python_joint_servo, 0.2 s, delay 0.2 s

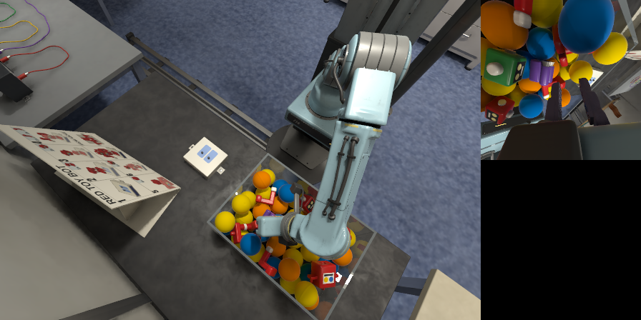R joints -15 42 9 86 -62 80 -22, 613 113 132, 7 -50 -86, 65 -63 42, 26. Torso joints 459. Base. Camera 747 112 763, -32 -26 -91, -64 77 1
arm.servo_j([-0.270, 0.730, 0.162, 1.495, -1.076, 1.394, -0.382])
arm.gripper.move(0.026)
torso.move(0.459)
base.move(0.000, 0.000, 0.000)

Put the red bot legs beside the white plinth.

arm.servo_j([-0.274, 0.752, 0.158, 1.481, -1.080, 1.390, -0.375])
